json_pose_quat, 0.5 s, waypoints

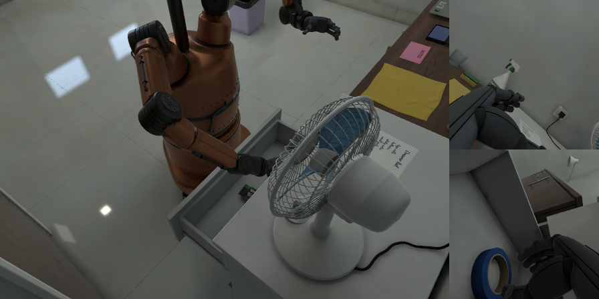R 546 -121 106, 37 16 -92, 18 96 24, 38, tips 13 14 104, 18 65 106, 3 65 105, -10 65 102. L 458 185 493, 48 -87 13, -87 -49 -7, 81, tips 13 10 103, 18 -89 104, 3 -89 105, -11 -90 102. Camera 867 -706 1094, -44 44 -78, 76 65 -7
{"right": {"position": [0.546, -0.121, 0.106], "rotation": [0.179, 0.111, 0.972, 0.101], "gripper": 0.038, "thumb": [0.013, 0.014, 0.104], "index": [0.018, 0.065, 0.106], "middle": [0.003, 0.065, 0.105], "ring": [-0.010, 0.065, 0.102]}, "left": {"position": [0.458, 0.185, 0.493], "rotation": [0.358, 0.556, -0.355, 0.661], "gripper": 0.081, "thumb": [0.013, 0.010, 0.103], "index": [0.018, -0.089, 0.104], "middle": [0.003, -0.089, 0.105], "ring": [-0.011, -0.090, 0.102]}}

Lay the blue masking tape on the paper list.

{"right": {"position": [0.587, -0.119, 0.043], "rotation": [0.179, 0.105, 0.973, 0.098], "thumb": [0.013, 0.014, 0.105], "index": [0.018, 0.064, 0.106], "middle": [0.003, 0.064, 0.106]}}
